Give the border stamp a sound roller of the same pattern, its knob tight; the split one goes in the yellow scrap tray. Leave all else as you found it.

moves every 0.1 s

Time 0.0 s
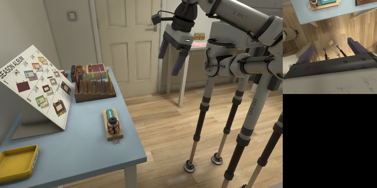C530 R520554391476596511470482594110e608538351

R500500500500500500460
R496502499500501500460
R490505496499503499460
R480509492497506498500
R471512488496509498460
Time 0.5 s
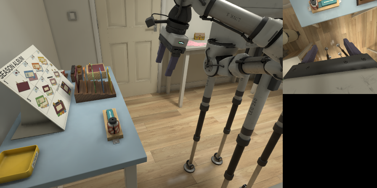C530 R517556390477597511474483595086e604538350

R462516485495512497470
R457519482495514496500
R454520481495515496500
R453520480495515496500
R453522480495515496500
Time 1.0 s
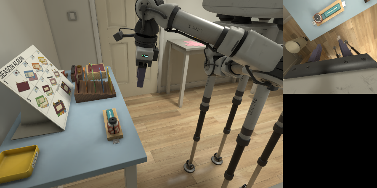C530 R494566380488599507498493600056e583539348

R454524481495515496500
R456528482495515496500
R460532483495516496500
R466534485496515496500
R472533488497513496500
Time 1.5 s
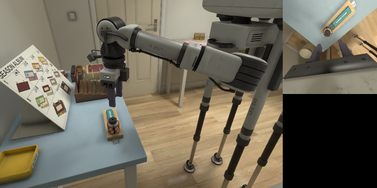C530 R474581371497600502524499597056e562544350

R480527491498510497500
R487520494498507498500
R494512497
hold
R500501500500501500500
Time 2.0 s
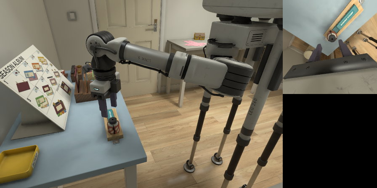C530 R469589369500600500532500595056e556548351

hold
R500500500500500500500
R500501501
R503507504
R505516506
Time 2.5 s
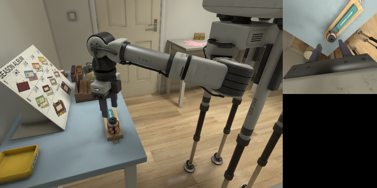C530 R470590370500600500532500595056e556548351

R505527505
R502533502
R501530501
R500521500
R500510501
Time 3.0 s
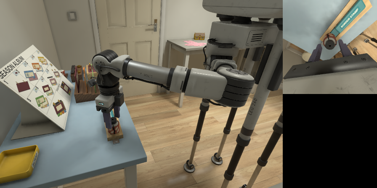C530 R471603371500600500532500595056e558554349

hold
R500500500
hold
R500500500500500500460
R500500500500500500460
R500500500500500500460
hold
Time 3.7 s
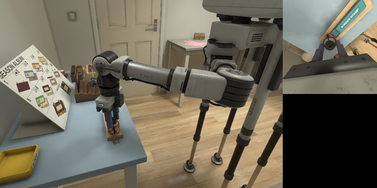C530 R471604371500600500532500595040e558555349

R500500500500500500460
hold
hold
R500500500500486500500
R500500500500464500500
R500500500500447500500
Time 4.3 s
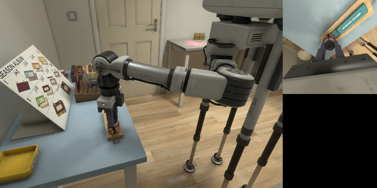C530 R471604371500600500521500598029e558554349

R500500500500441500500e500494501
R500500500500440500500
R500500500500440499500
R500500500500441499500
R500500500500441499500e501494501
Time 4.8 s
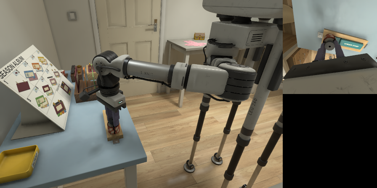C530 R471603371500600500429500570029e558550350

R500500500500441500500
R500500500500441500500
R500500500500441499500
R500500500500441499500
R500500500500440499500
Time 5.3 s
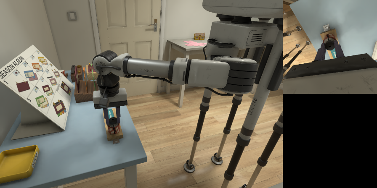C530 R471603371500600500403500477029e558545351

R500500500500441499500
R501500500501455499500
R501500500501477499500
hold
R501500501500499499500
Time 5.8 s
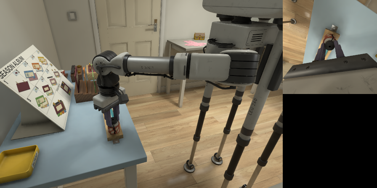C530 R471603371500600500441500419029e559541352

hold
hold
R501500500501501500510
R501500500501501500508
hold
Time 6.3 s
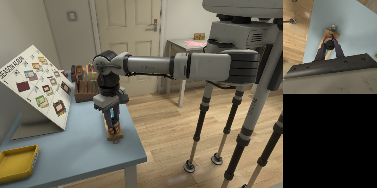C530 R471603371499600500442500419029e559541352

R500500501500500499500
hold
hold
R501500500
hold
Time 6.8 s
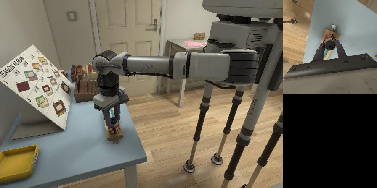C530 R471603371500600500442500419037e559541352

R500500500500506500500e500506498
R500500500500525500500
R500500500500545500500
R500500500500557500500
R500500500500560500500
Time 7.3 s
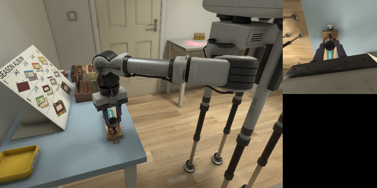C530 R471603371500600500409500458037e558545351

R499500500500560501500
R500500499500559501500
R500500500500559500500
R500500500500560500500
R500500500500560500500
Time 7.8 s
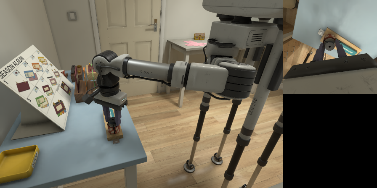C530 R471603371500600500417500555037e558550350

R500500500500560501500
R500500500500559500500
R500500500500559500500
R500500500500559500500
R500500500501560500500
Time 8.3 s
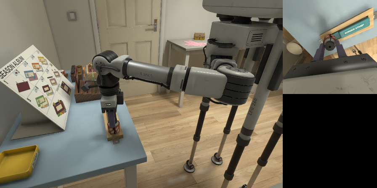C530 R471603371500600500493500600037e558553349

R500500500500560500500
R500500500500560501500
R500500500500560501500e499510499
R500500500500559500500
R500500500500559500500
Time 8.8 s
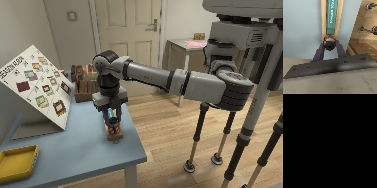C530 R471603371500600500587500549037e557557349

R500500500500559500500
R500500500500560500500
R500501500500560500500
R500500500500560500500
R500500500500559500500
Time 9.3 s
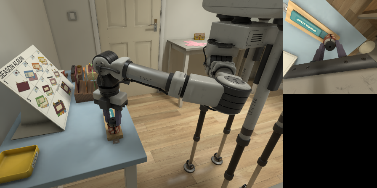C530 R471604371500600500592500460037e557560349

R500500500500559501500
R500500500500560501500
R500500500500560500500
R500500500500554500500
R500501500500534500500
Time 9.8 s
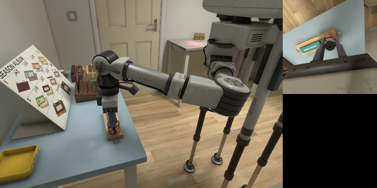C530 R471603371500600500505500400037e556561349

R500500499500514500500
hold
hold
R500500500500500500463
hold
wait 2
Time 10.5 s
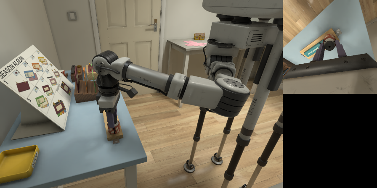C530 R471603371500600500493500400033e556561349

hold
hold
hold
R500500500500485500500
R500500500500463500500e502492500
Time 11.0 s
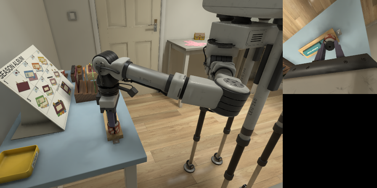C530 R471603371500600500505500400029e556561349

R500500500500447500500e502482501
R500500500500442500500
R500500500500441500500
R500500500500440499500
R500500500500440499500
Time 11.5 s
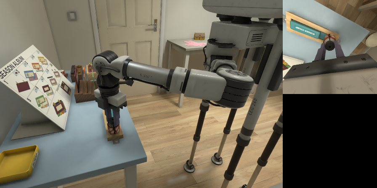C530 R471603371500600500587500451029e557555349

R500500500500440500500
R500500500500441500500
R500500500500441500500
R500500500500440500500
R500500500500440500500
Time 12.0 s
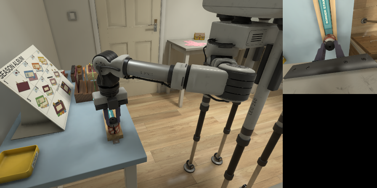C530 R471603371500600500587500548029e558551350

R500500500500440500500
R500500500501440500500
R500500500501440500500
R500500500500441500500e501499500
R500500500500441499500
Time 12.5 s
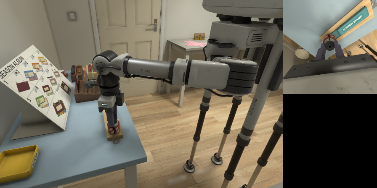C530 R471603371500600499505501600029e559547350

R500500501500440499500
R500500500501440500500
R500500500500440500500
R500500500500441500500e501491502
R500500500500441499500
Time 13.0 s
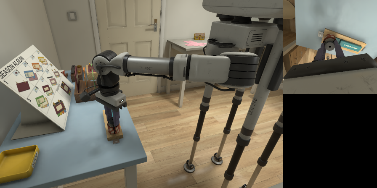C530 R471603371500600500417500556029e559542352

R500500500500440500500
R500500500500440500500
R500500500500440500500e500492503
R500500500500440500500
R500500500501440500500e500493503
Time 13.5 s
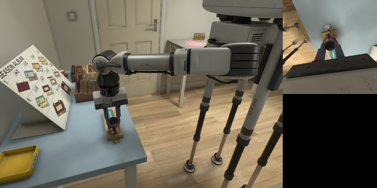C530 R471603371500600500405500467029e559537353

R500500500500441500500
R500500500500455499500
R500500500500477500500
hold
hold
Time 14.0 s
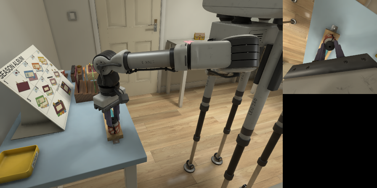C530 R471603371500600500441500419029e559534355

R500500500500500500510
R500500500500500500508
hold
hold
hold
R500500500501514500500
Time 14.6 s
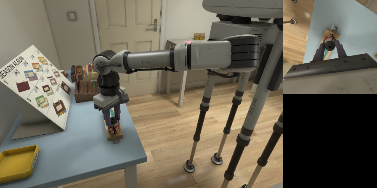C530 R471603371500600500441500419037e559534355

R500500500500536500500
R500500500500553500500
R500500500500559500500
R500500500500559500500
R500501500500559501500
